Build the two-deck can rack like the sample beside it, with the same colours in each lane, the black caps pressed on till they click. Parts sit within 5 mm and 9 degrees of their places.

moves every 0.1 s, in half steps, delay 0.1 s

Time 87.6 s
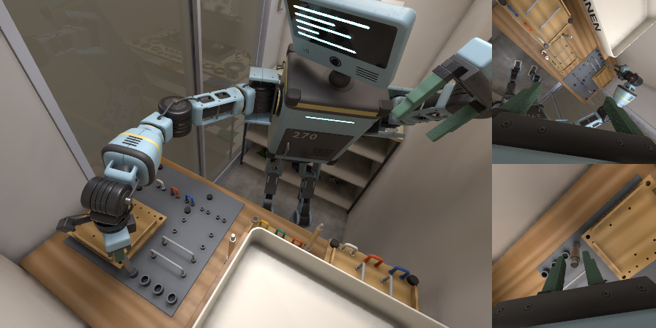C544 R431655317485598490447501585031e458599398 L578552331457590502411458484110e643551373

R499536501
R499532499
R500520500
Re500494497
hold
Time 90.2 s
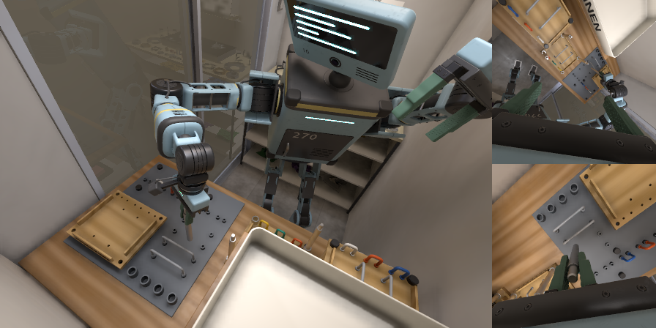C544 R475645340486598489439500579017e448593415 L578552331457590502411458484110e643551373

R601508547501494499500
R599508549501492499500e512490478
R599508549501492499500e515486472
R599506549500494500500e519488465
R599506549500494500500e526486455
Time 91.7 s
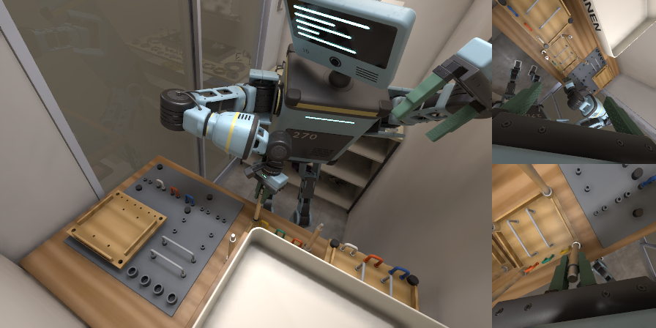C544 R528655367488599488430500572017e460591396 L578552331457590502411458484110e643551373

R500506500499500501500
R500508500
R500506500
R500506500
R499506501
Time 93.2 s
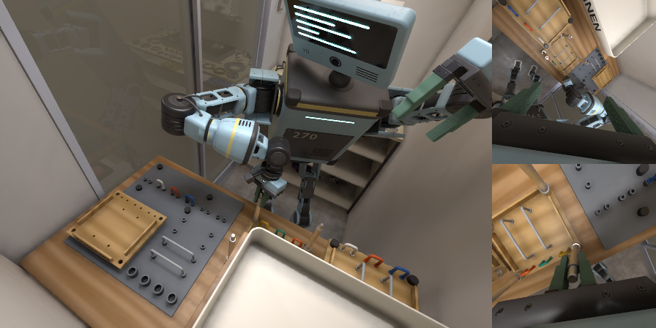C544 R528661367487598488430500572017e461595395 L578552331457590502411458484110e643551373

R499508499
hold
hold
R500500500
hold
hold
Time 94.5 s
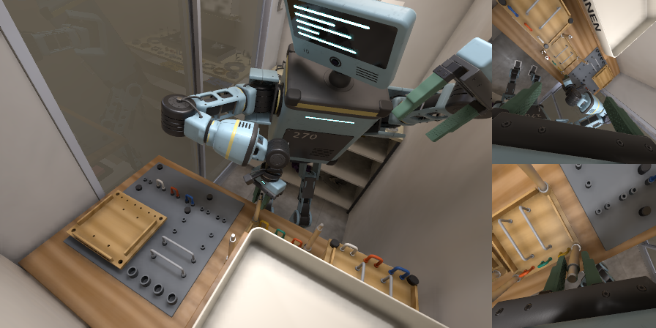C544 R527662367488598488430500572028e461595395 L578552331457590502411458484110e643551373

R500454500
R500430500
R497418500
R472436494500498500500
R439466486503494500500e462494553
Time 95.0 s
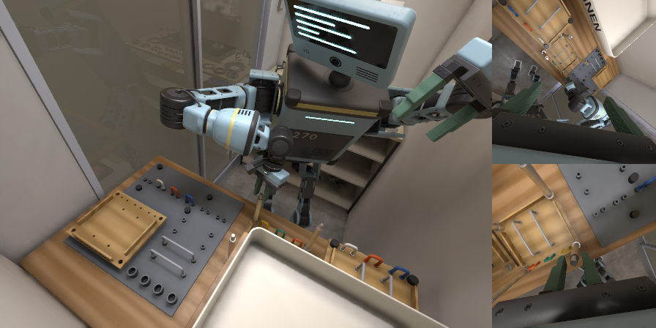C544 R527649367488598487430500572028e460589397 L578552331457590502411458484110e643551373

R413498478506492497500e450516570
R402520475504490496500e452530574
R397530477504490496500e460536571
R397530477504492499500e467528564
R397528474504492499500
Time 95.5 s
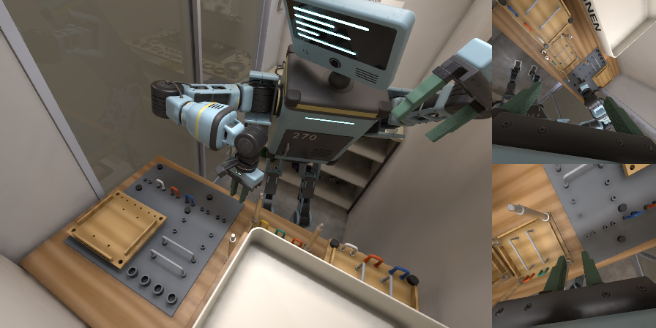C544 R506648362491599490425500566028e449594414 L578552331457590502411458484110e643551373

R399532475504490499500
R397530477503490497500
R396530475503490497500
R396530475506490497500
R399530475506490497500
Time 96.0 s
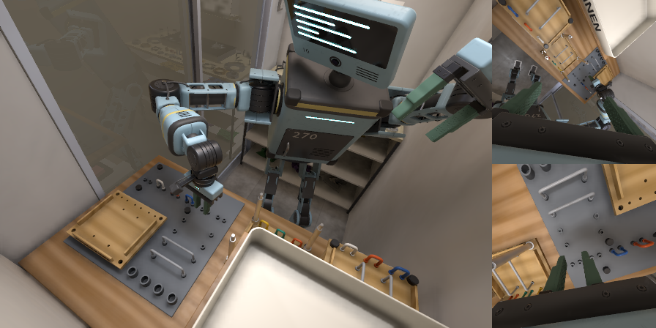C544 R478656354495600493420500560028e444600426 L578552331457590502411458484110e643551373

R399528475503490497500
R397528477503490497500e502502490
R399528475504490499500e505500482
R400528474504492499500e508504473
R404532475503492497500e511504468
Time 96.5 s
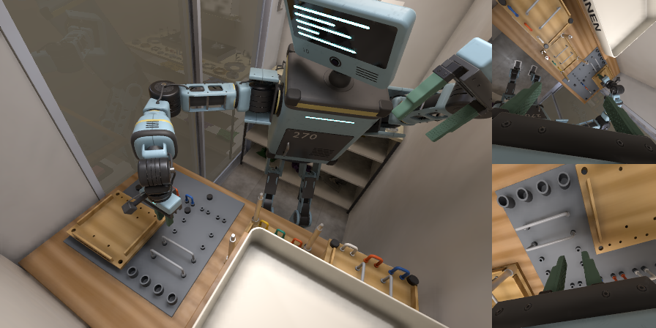C544 R451664347499600498415500552028e444601425 L578552331457590502411458484110e643551373

R414534477503492497500e514508462
R442540486503494500500
R475546494
R493530496
hold
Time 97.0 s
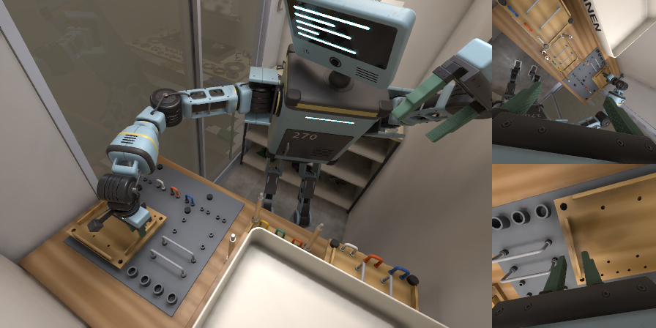C544 R432674343501600500412500548028e447604417 L578552331457590502411458484110e643551373

hold
hold
R503518500500500500494
R501534501500500500487
R501540501
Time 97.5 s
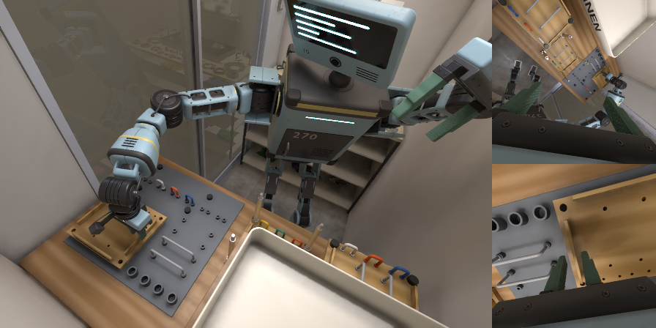C544 R432677343500600500412500548022e447605417 L578552331457590502411458484110e643551373

R500536500
R500522500
hold
hold
R500500500500500500485
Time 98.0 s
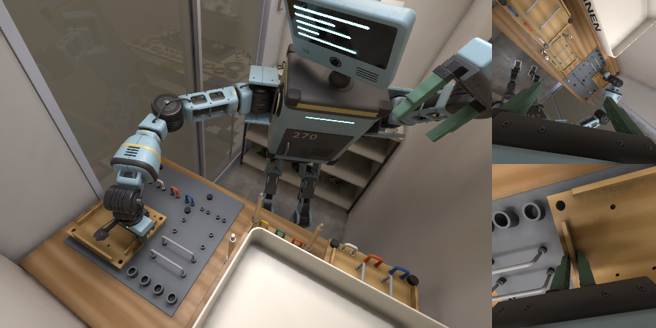C544 R432684343500600500412500548015e448608415 L578552331457590502411458484110e643551373

R500500500
hold
hold
R501496499
R504472499
R510446499
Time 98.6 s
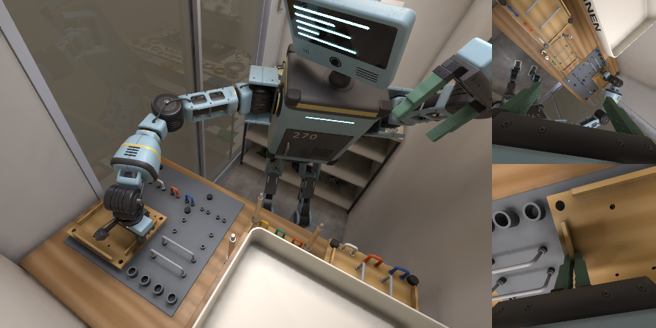C544 R433684343501600500412500548006e448608416 L578552331457590502411458484110e643551373

R531428495
R560426490
R581432483
R591440482e504474493
R597446482501500501500e509474480
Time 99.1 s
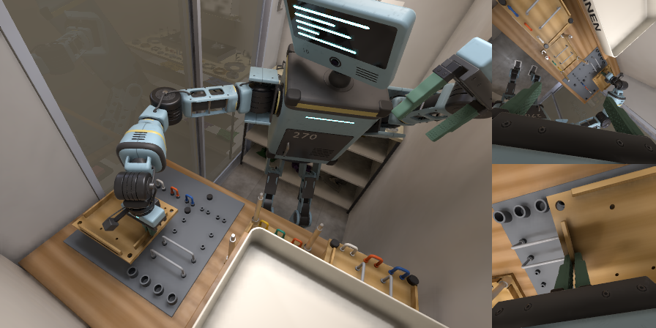C544 R446666340501600500412501548006e447603418 L578552331457590502411458484110e643551373

R598446484e512474475
R598446484
R598448484
R597446482500500503500
R597446482
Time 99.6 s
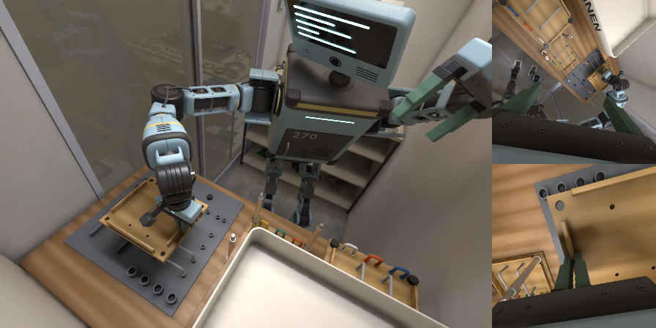C544 R472652336501600500412501548006e450597412 L578552331457590502411458484110e643551373

R599448482501500501500
R601454484e536470448
R602460482503500503500e544468444
R604464481e549472442
R607472481e551476446
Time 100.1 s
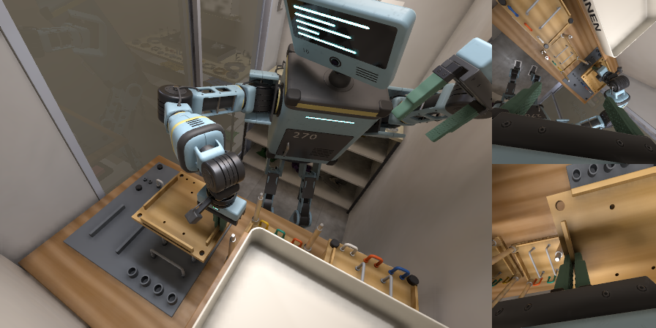C544 R499640332500600501413499549006e458590399 L578552331457590502411458484110e643551373

R607478481500500503500
R607484481
R609492481501502501500
R609494481
R609494481e580486448
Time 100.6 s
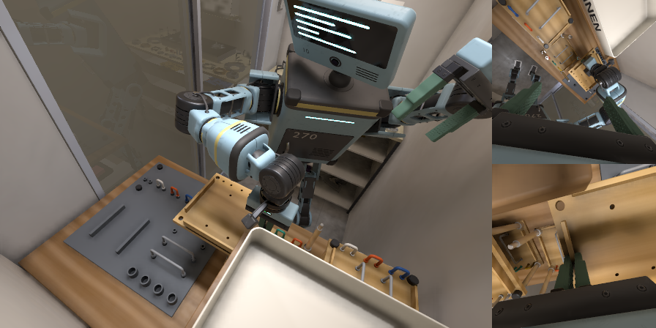C544 R528636327499600501414499551006e474586384 L578552331457590502411458484110e643551373

R608494483e586486451
R608494483501500504500e591486457
R599500482
R585508485
R553528491
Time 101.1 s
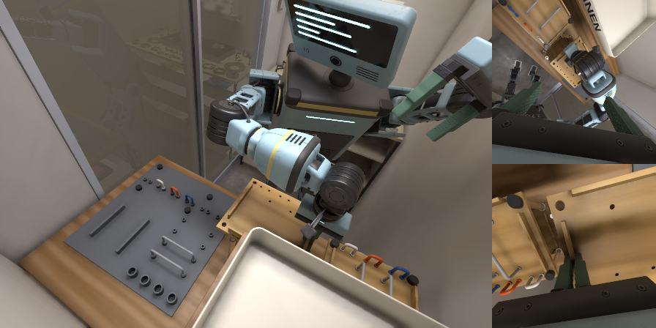C544 R556636322498600501414498551006e496583372 L578552331457590502411458484110e643551373

R521536496
R503526500
hold
hold
R499496501
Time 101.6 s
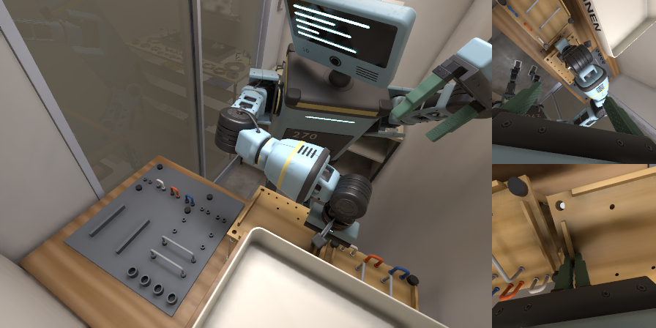C544 R561642322499600501414499551006e502587370 L578552331457590502411458484110e643551373

hold
R497502500
R499506501
R499508501
R500506500
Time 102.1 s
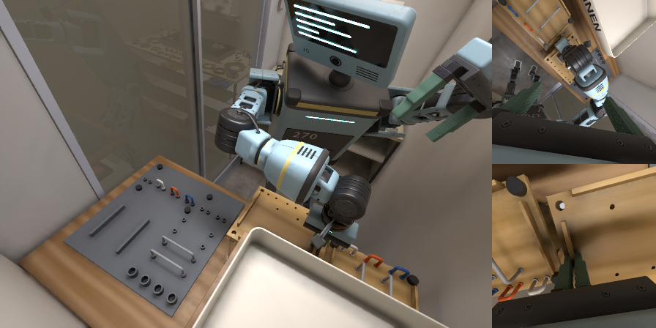C544 R561643322499600501414498551006e502587370 L578552331457590502411458484110e643551373

R500504500
R501504501
R500506503
R499506501
R499510501501502501500
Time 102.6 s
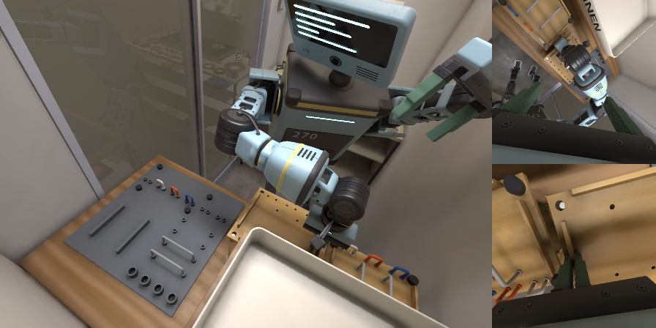C544 R561645322498600500414499551006e502588369 L578552331457590502411458484110e643551373

R499512501
R499514501
R499514501
R500516503
R500516503
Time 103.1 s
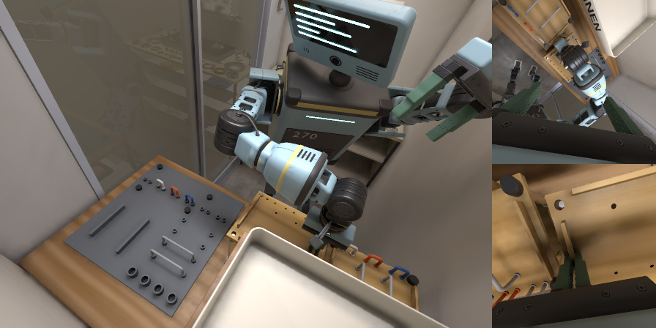C544 R561647322498600498414499552006e501588369 L578552331457590502411458484110e644551373

R499512499
R499510499
hold
hold
hold
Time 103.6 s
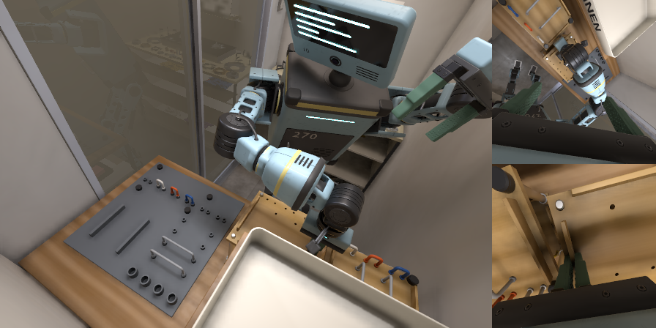C544 R561650322499600501414499551006e501591369 L578552331457590502411458484110e644551373

R500498500501500501500
hold
hold
hold
R500500500500500500510
hold
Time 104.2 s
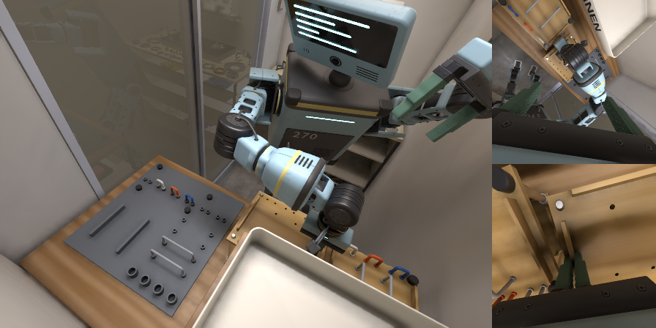C544 R561650322500600502414499551006e501591369 L578552331457590502411458484110e643551373

hold
hold
R500498500
R500480500499500501500
R499456501497500503500
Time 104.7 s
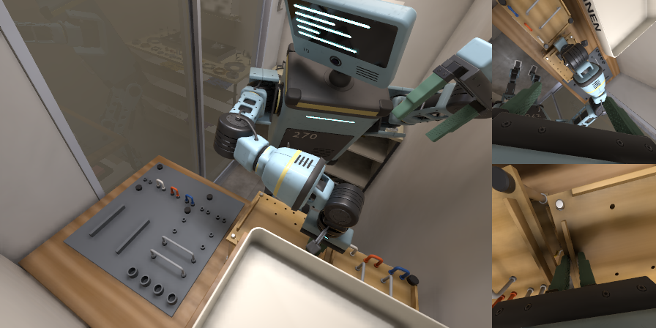C544 R561650322499600502414499551016e501591369 L578552331457590502411458484110e643551373

R481446515497506503503
R460450533497514503506
R437468550497524503500
R421486562496530504504
R414498566496532507500
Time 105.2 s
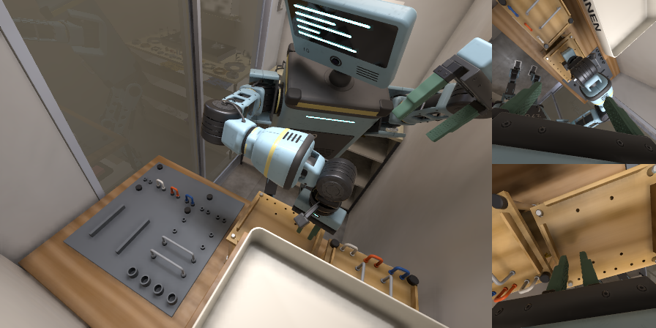C544 R551638329497600498421498562026e492584374 L578552331457590502411458484110e644551373

R414502569496532507500e414486558
R414500569497532506500
R414500569497532506505
R415504567497532506500
R415508567497532506500
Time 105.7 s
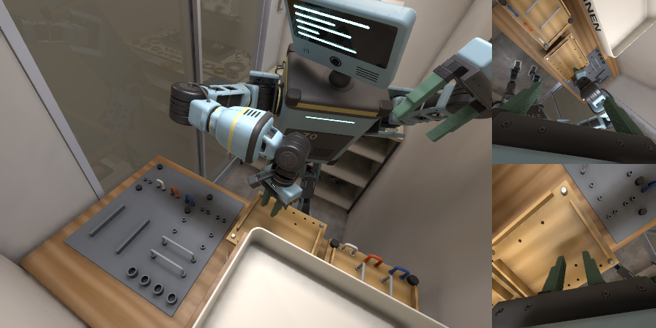C544 R528638348490599496443498582031e470582389 L578552331457590502411458484110e643551373

R414512569498532507500e436512575
R416516569498530507504e442514578
R416520569500530508500e446522579
R416526569500532508500e452532580
R417530566501532507500e457534585
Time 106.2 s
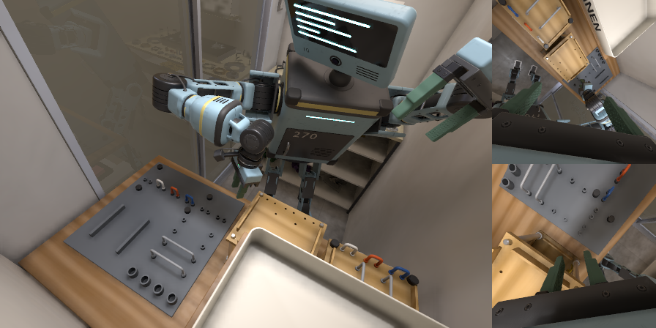C544 R505643366483599497469497595035e453586410 L578552331457590502411458484110e644551373

R419532566501530507500
R419536566503530509500
R419534566503530509503
R421536568503530509500
R421534568501530507500
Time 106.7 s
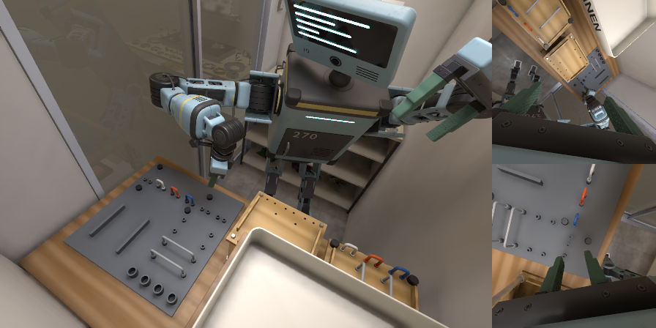C544 R483652384477597504498495600038e443597434 L578552331457590502411458484110e643551373

R419534566501530507500
R419536566503528509500
R421536568501530510500
R421536568500530508503
R421534568501530507500
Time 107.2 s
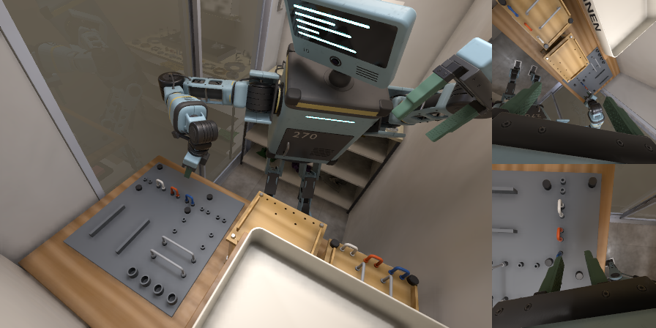C544 R462661401472595512526496597038e442609461 L578552331457590502411458484110e643551373

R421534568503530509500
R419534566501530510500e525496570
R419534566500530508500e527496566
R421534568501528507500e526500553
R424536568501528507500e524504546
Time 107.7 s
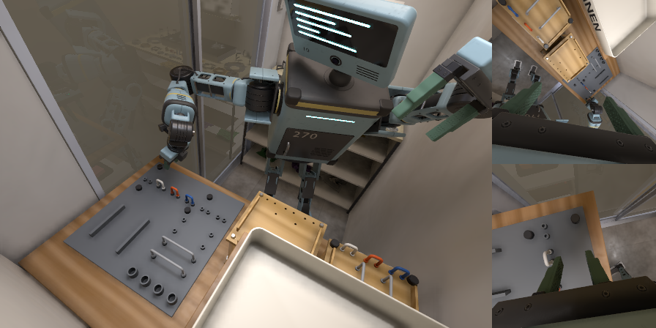C544 R440670419470593521551497586041e449611482 L578552331457590502411458484110e644551373

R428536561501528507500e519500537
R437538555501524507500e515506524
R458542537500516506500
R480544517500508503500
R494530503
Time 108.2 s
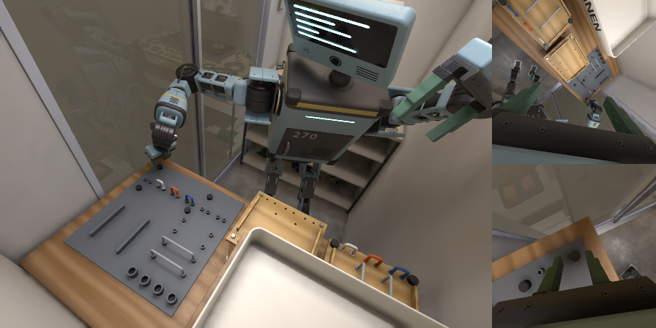C544 R425681432470592527568500573041e453612491 L578552331457590502411458484110e644551373

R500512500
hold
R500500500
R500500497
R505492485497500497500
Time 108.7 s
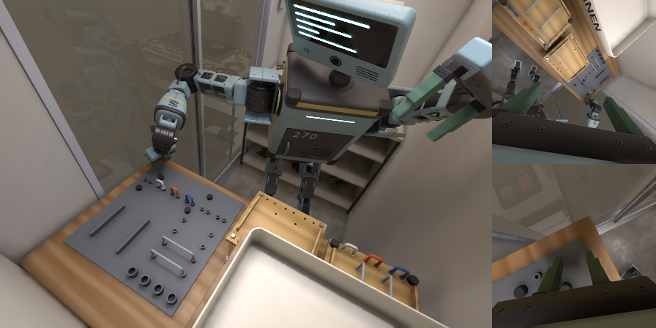C544 R424684432470591528568500573041e453612490 L578552331457590502411458484110e643551373

R511482471492500491500
R515480458488500487500e495508489
R517488451486500486500e492512483
R512506461490500490500e491508481
R506524480e493504487
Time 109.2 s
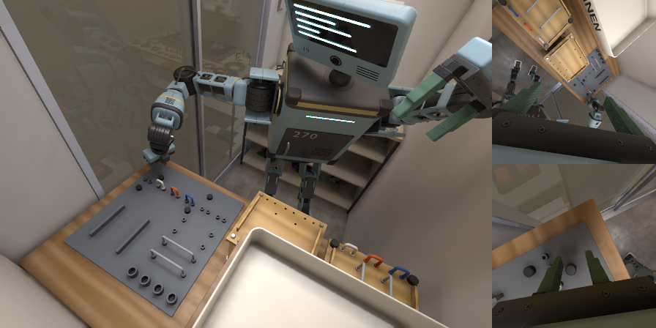C544 R427681423479596520568500573041e451613487 L578552331457590502411458484110e644551373

R502524496499500499500
hold
hold
hold
R505482485
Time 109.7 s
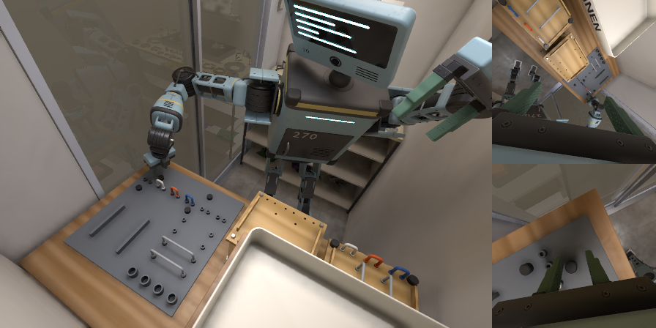C544 R428684422480596519568500573041e450614486 L578552331457590502411458484110e643551373

R509470469
R509492472
R505522485
R502522493
R500508497
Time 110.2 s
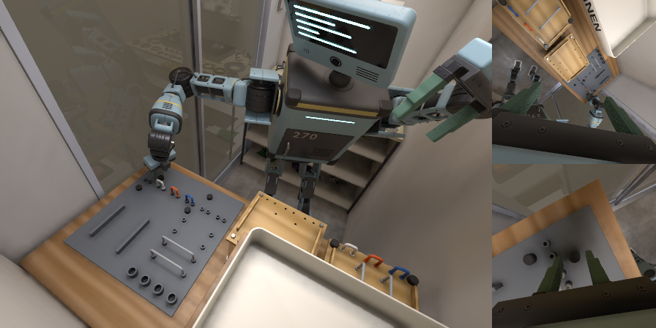C544 R430684417480596519568500573041e448612481 L578552331457590502411458484110e643551373

hold
hold
R500514500500500500497
R500528500500500500492e496504496
R500534500e496504493
R500530500e497504491 Le499502499
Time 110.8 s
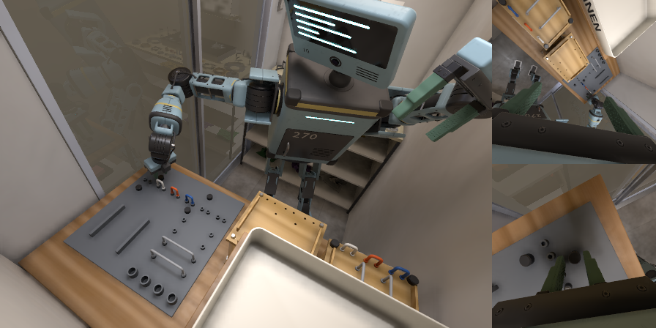C544 R430687416480596519568500573033e448613480 L578552331457590502411458484110e643551373

R500518500
hold
hold
R500500500500500500467
hold
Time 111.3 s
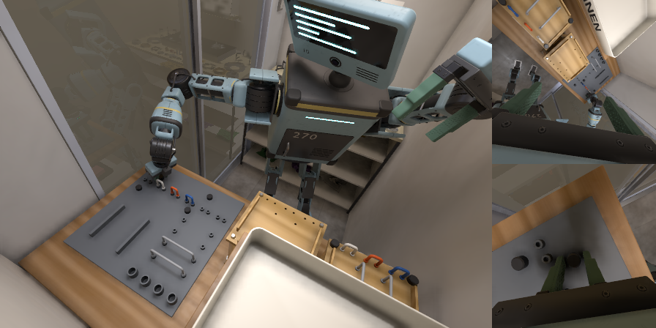C544 R430691416480596519568500573033e447613479 L578552331457590502411458484110e643551373

hold
hold
R501496499
R503474497
R507448493500498500500
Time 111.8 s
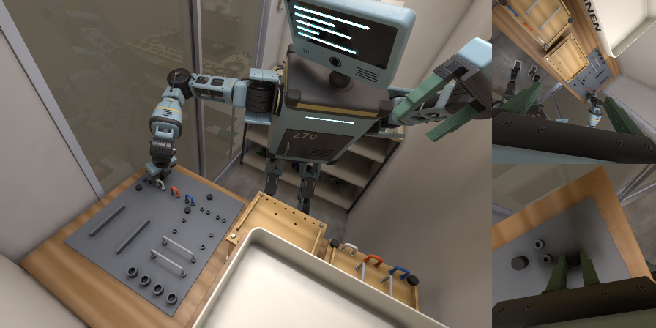C544 R430691416480596519568500573023e447613479 L578552331457590502411458484110e643551373

R519426482500494500500e501500504
R535418467500490500500e496502490
R552430447500484500500e485494467
R565446435501480499500e479488446
R572458431501478499500e477488430
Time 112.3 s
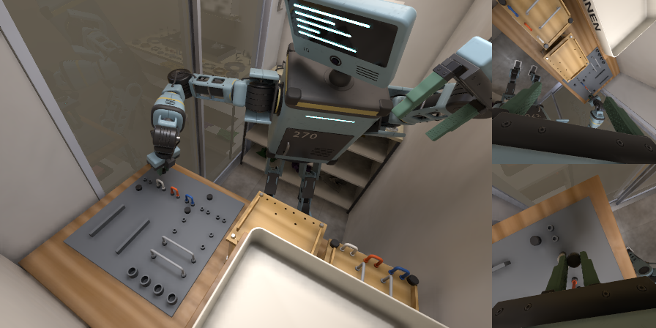C544 R437673409478596517563501578023e447612477 L578552331457590501411458484110e643551373

R574460427500478500500
R575464428500478500500
R575464428500478500500
R577464427500476500500
R577464427499476499500
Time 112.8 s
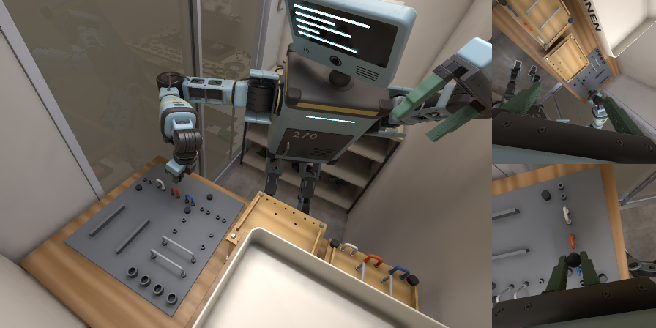C544 R457662391475596513545500589023e441606455 L578552331457590502411458484110e643551373

R575464428499478499500
R574464427500478500500
R574462427500478500500e521460397
R575462428500476500500
R575462428499476499500
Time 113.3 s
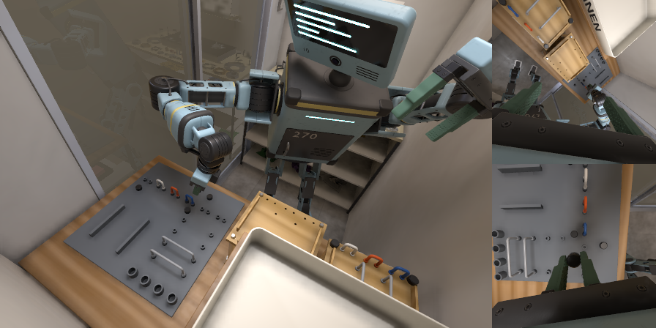C544 R477653372473596507525500597023e444597428 L578552331457590502411458484110e643551373

R575466428500478497500
R577464427500478500500
R577466427500476500500e554466415
R577470427500476500500e558466422
R578474425499476499500
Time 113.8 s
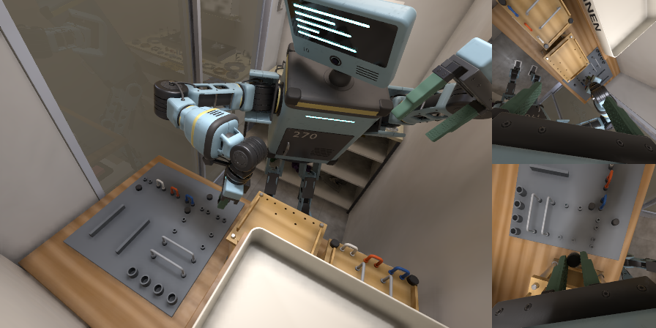C544 R498643352472596502504499600023e456588403 L578552331457590502411458484110e644551373

R579480424499476499500
R579486424500476500500
R579490424499476501500
R581494423497476500500
R581498423499476499500
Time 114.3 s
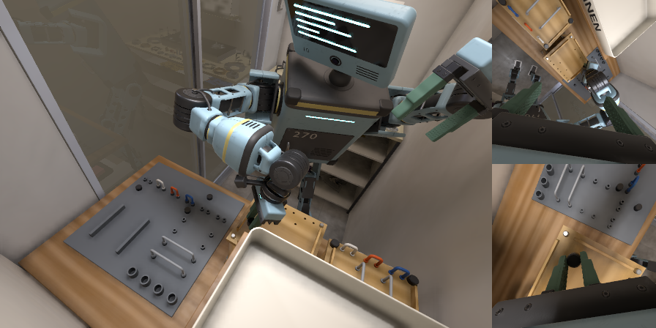C544 R519638332473596496482499598023e475584384 L578552331457590502411458484110e643551373

R579500424500476500500
R579502424499474501500
R579502424497476500500
R572508428499478499500
R561516439499480499500
